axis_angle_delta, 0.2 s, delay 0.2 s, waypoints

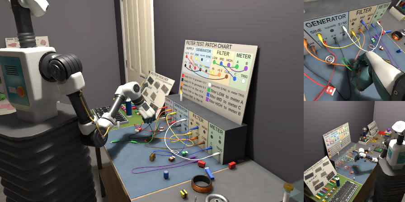R 417 -309 118, 35 31 -88, -3 -94 -34, 0, tips 18 35 106, 21 48 107, 7 44 67, -10 41 60, -22 41 54. Base. Camera -617 -922 637, 83 47 -32, 48 -88 -3

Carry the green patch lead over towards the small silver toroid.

position: 4.2 -4.1 -3.5; rotation: -0.17 0.29 -0.94 26.7; thumb: 0.0 0.2 -0.1; index: 0.0 -0.4 -0.3; middle: 0.0 0.0 0.0; ring: 0.0 0.0 -0.1; little: 0.1 0.0 0.1
base: 0.0 0.0 0.0
